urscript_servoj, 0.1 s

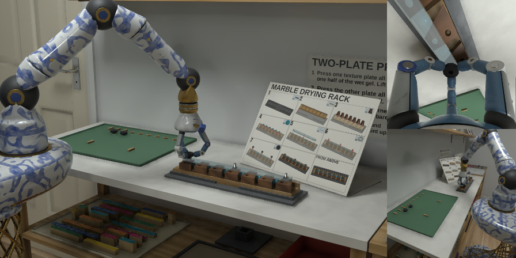R joints 49 42 6 94 -6 45 -161, 419 -350 62, 0 0 -100, -52 85 0, 26, tips 0 -22 132, 18 10 132, -17 10 132. Torso joints 532. Base. Camera -944 -1295 597, 80 54 -26, 56 -83 -1
servoj([0.8539, 0.7290, 0.1119, 1.6442, -0.1051, 0.7776, -2.8173])
rq_move(209)
set_thumb([0.000, -0.022, 0.132])
set_index([0.018, 0.010, 0.132])
set_middle([-0.017, 0.010, 0.132])
set_torso([0.532])
set_base([0.000, 0.000, 0.0000])

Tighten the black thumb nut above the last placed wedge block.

servoj([0.8348, 0.7286, 0.0853, 1.6438, -0.0795, 0.7760, -2.7229])
rq_move(215)
set_thumb([0.000, -0.021, 0.131])
set_index([0.015, 0.009, 0.131])
set_middle([-0.015, 0.008, 0.131])
